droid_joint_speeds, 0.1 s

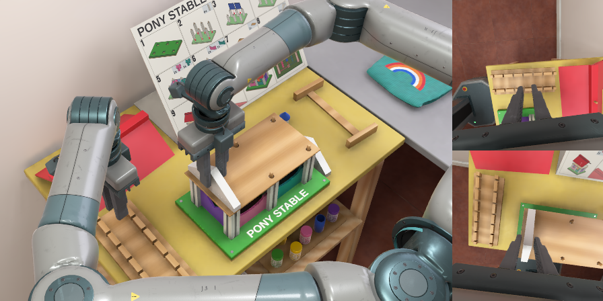R joints 92 -3 -89 87 -89 91 -86, 532 154 896, 0 0 -100, -7 -100 0, 30. L joints 100 55 -98 102 95 -89 -43, 599 350 912, 0 0 -100, 100 1 0, 20. Torso joints 620. Base. Camera -26 666 1908, 45 -44 -78, -70 -71 0

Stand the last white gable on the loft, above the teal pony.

[0.26, -0.01, 0.21, -0.06, 0.25, 0.21, -0.02, 0.76, 0.00, 0.00, 0.00, 0.00, 0.00, 0.00, 0.00, 0.84, 0.000, 0.000, 0.000, 0.00]
